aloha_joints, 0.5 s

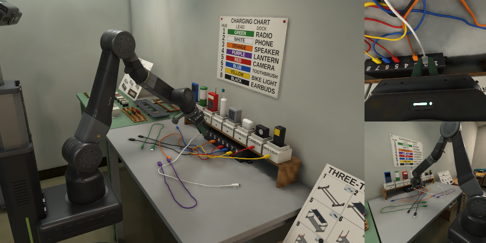R joints -14 32 95 -16 25 27, 630 48 66, 50 0 -86, 0 100 0, 15. Torso joints 325. Base. Camera -68 -1038 610, 44 82 -36, 88 -47 1
[-0.240, 0.550, 1.651, -0.287, 0.439, 0.471, 0.13, 0.325, 0.000, 0.000, 0.000]

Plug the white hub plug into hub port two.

[-0.232, 0.618, 1.654, -0.316, 0.368, 0.492, 0.00, 0.325, 0.000, 0.000, 0.000]
